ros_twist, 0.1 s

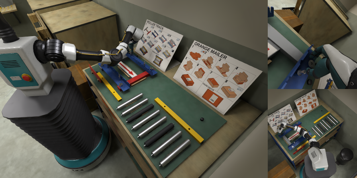R 481 -558 62, 0 1 -100, 74 67 1, 34, tips 16 21 124, 24 70 126, 6 71 125, -10 40 61, -22 39 55. Base. Camera -640 -605 757, 69 3 -73, -3 -100 -6

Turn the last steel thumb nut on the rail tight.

twist: {linear: {x: 0.004, y: -0.003, z: 0.001}, angular: {x: -0.02, y: -0.03, z: 0.88}}
gripper: {position: 0.032}
thumb: {thumb_x: 0.000, thumb_y: 0.000, thumb_z: 0.000}
index: {index_x: 0.000, index_y: 0.000, index_z: 0.000}
middle: {middle_x: 0.000, middle_y: 0.000, middle_z: 0.000}
ring: {ring_x: 0.000, ring_y: 0.000, ring_z: 0.000}
little: {little_x: 0.000, little_y: 0.000, little_z: 0.000}
cmd_vel: {linear: {x: 0.000, y: 0.000}, angular: {z: 0.00}}
